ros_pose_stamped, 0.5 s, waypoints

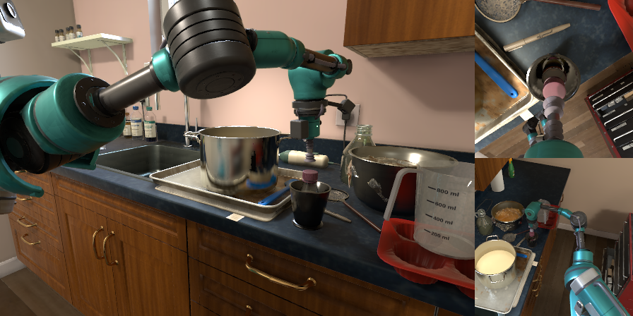R 332 -572 1057, 4 -6 -100, -62 -79 3, 40. Camera -253 -617 1201, 91 33 -24, 34 -94 0
pose: {position: {x: 0.3317, y: -0.5718, z: 1.0568}, orientation: {x: 0.945, y: -0.325, z: 0.029, w: 0.024}}
gripper: {position: 0.0400}

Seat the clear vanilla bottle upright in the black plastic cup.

pose: {position: {x: 0.3148, y: -0.5487, z: 1.1189}, orientation: {x: 0.927, y: -0.319, z: 0.160, w: 0.112}}
